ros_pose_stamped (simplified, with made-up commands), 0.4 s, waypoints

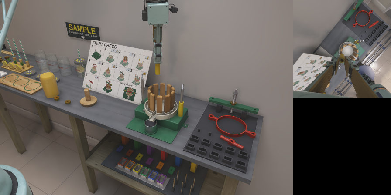R 804 -159 312, 1 -1 -100, -84 -54 0, 21. Camera -55 -586 737, 72 41 -56, 48 -88 -2
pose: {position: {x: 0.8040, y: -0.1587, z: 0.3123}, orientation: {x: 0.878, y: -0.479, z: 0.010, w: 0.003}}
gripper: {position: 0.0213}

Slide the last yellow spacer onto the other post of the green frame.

pose: {position: {x: 0.7713, y: -0.0964, z: 0.3288}, orientation: {x: 0.843, y: -0.539, z: 0.000, w: 0.001}}
gripper: {position: 0.0169}
